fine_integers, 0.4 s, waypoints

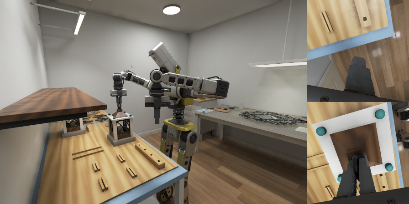R 443 -150 286, 0 0 -100, -100 7 0, 6. L 434 336 285, 0 0 -100, -87 50 0, 0. Base. Camera 795 856 486, -54 -82 -17, -83 55 -1
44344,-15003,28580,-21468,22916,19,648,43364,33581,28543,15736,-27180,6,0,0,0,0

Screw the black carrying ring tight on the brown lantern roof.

44371,-15068,28653,-21173,23204,15,4036,43354,33582,28544,15813,-27272,-23,0,0,1,3
